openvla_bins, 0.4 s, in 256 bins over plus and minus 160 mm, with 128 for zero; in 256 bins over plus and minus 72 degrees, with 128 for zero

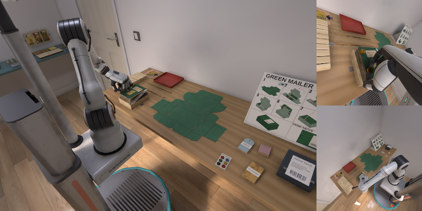R -249 -101 1269, 10 79 60, 99 -10 -3, 12, tips 24 42 154, 25 90 156, 9 61 96, -15 59 84, -31 58 76. Base. Camera 749, -10 -79 -60

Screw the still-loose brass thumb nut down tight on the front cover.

129 127 129 120 68 82 24 128 128 128 127 128 129 128 129 129 128 128 131 128 128 130 128 128 128
